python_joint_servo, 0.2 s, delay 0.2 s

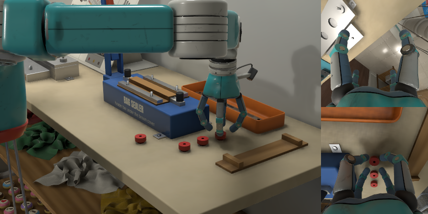R joints 76 62 -80 88 -89 76 2, 514 -317 31, 0 0 -100, -77 -64 0, 36, tips 0 -25 123, 25 0 123, 0 25 123, -25 0 123. L joints 72 91 -52 130 -73 93 -32, 339 336 190, 0 0 -100, 0 -100 0, 126, tips 0 73 123, 73 0 123, 0 -73 123, -73 0 123. Torso joints 385. Camera -275 -1090 495, 58 73 -35, 78 -63 -2
right.servo_j([1.332, 1.079, -1.398, 1.544, -1.545, 1.329, 0.033])
right.gripper.move(0.036)
right.move_thumb(0.000, -0.025, 0.123)
right.move_index(0.025, 0.000, 0.123)
right.move_middle(0.000, 0.025, 0.123)
right.move_ring(-0.025, 0.000, 0.123)
left.servo_j([1.254, 1.590, -0.905, 2.265, -1.274, 1.627, -0.565])
left.gripper.move(0.126)
left.move_thumb(0.000, 0.073, 0.123)
left.move_index(0.073, 0.000, 0.123)
left.move_middle(0.000, -0.073, 0.123)
left.move_ring(-0.073, 0.000, 0.123)
torso.move(0.385)

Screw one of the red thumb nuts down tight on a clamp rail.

right.servo_j([1.311, 1.066, -1.405, 1.534, -1.561, 1.306, 0.033])
right.gripper.move(0.027)
right.move_thumb(0.000, -0.021, 0.123)
right.move_index(0.021, 0.000, 0.123)
right.move_middle(0.000, 0.020, 0.123)
right.move_ring(-0.021, 0.000, 0.123)
